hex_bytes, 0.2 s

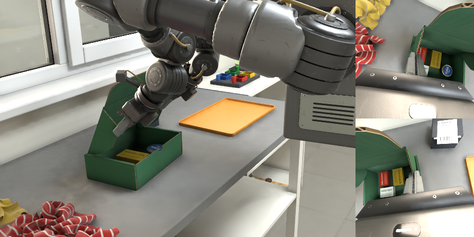R -61 389 1209, -62 71 33, 48 1 88, 2. L -165 388 1009, -62 72 32, 44 -2 90, 2. Base. Camera 547, -1 34 94, 100 4 0

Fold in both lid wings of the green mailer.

74781B82182C90778FFFE74A7E38247D690B881FFF800800800
